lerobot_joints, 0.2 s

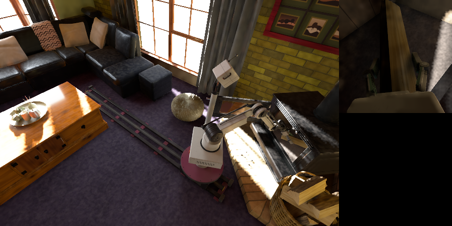R joints -30 71 136 -45 60 -116, 914 331 35, 74 -28 -61, -36 -93 0, 83. Torso joints 9. Base. Camera -171 -1064 1602, -13 69 -71, 98 20 1
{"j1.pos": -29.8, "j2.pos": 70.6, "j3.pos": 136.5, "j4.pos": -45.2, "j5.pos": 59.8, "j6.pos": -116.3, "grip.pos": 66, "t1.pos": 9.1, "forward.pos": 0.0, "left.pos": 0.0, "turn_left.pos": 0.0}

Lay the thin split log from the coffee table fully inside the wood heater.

{"j1.pos": -29.1, "j2.pos": 75.0, "j3.pos": 132.3, "j4.pos": -45.3, "j5.pos": 59.4, "j6.pos": -116.4, "grip.pos": 59, "t1.pos": 9.2, "forward.pos": 0.0, "left.pos": 0.2, "turn_left.pos": 0.0}
